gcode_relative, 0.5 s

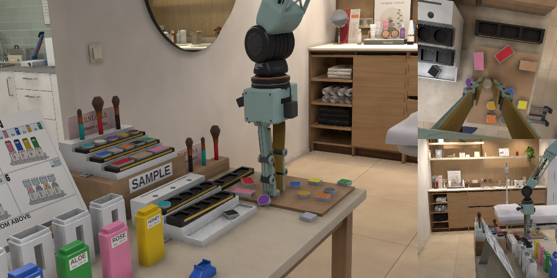R 674 -228 38, -1 -1 -100, 0 -100 1, 29. Camera 93 798 455, 58 -77 -25, -81 -59 -5

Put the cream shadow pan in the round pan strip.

G91 G1 X1.4 Y2.9 Z9.9 A0.3 B-0.3 C0.0 S18.0
